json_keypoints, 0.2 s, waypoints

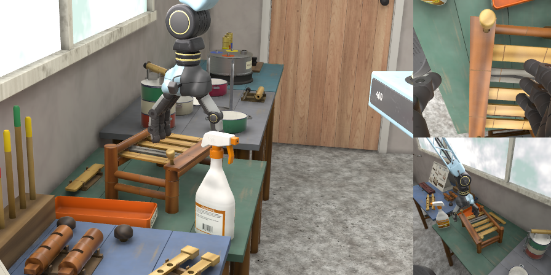R 563 -273 172, -1 1 -100, 87 -49 -1, 122, tips 0 -75 176, 30 70 178, 0 70 178, -30 69 178. Camera 698 1229 654, -12 -94 -31, -99 11 3
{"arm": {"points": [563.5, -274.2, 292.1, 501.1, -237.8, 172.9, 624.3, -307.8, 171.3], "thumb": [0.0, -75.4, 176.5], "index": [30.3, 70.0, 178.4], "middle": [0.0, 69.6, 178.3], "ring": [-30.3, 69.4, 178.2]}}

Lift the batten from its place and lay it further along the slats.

{"arm": {"points": [539.1, -305.6, 287.1, 484.8, -272.8, 167.3, 593.0, -337.8, 166.9], "thumb": [0.0, -68.9, 176.0], "index": [30.3, 59.0, 178.4], "middle": [0.0, 58.6, 178.3], "ring": [-30.3, 58.4, 178.2]}}
